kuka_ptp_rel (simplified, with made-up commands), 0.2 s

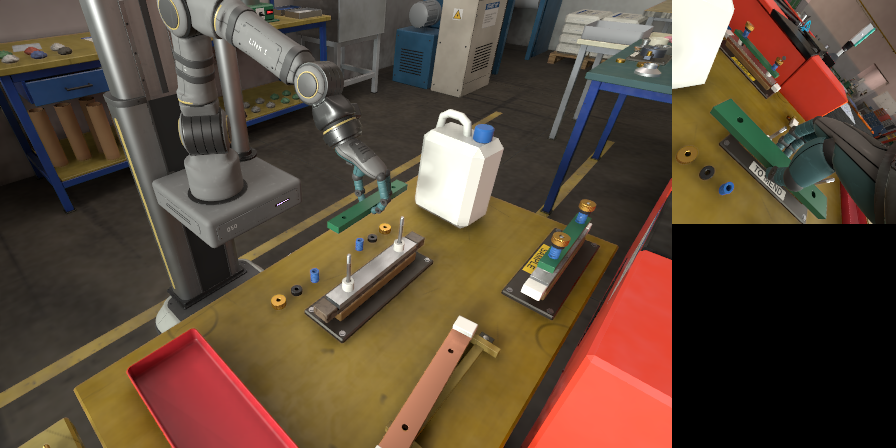R joints 36 5 44 108 -14 31 15, 518 47 125, 1 0 -100, 100 0 1, 20, tips 14 24 104, 21 56 105, 6 56 105. Torso joints 366. Base. Camera 871 -406 497, -56 58 -59, 72 69 0

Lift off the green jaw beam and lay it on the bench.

PTP_REL {A1 -2.32, A2 -4.60, A3 1.76, A4 8.47, A5 -1.72, A6 -4.57, A7 7.31}
GRIP(4.7)
